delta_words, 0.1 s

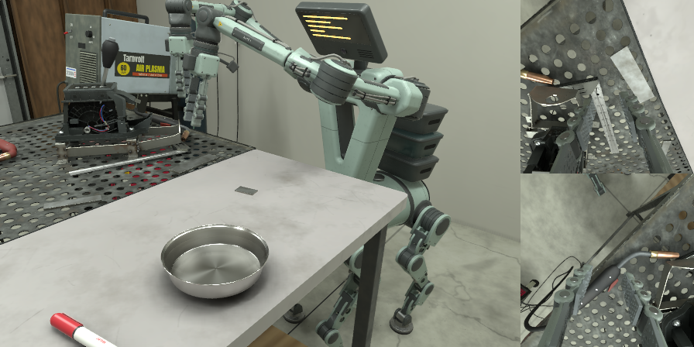R -236 277 1324, 1 100 0, -16 0 -99, 45. L -172 291 1063, -22 97 -9, 51 4 -86, 38. Camera 400, 0 39 92, 100 -1 0

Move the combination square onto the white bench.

R left 32 down 10 away 14 cw 9 L left 37 down 25 near 1 tipnear 1
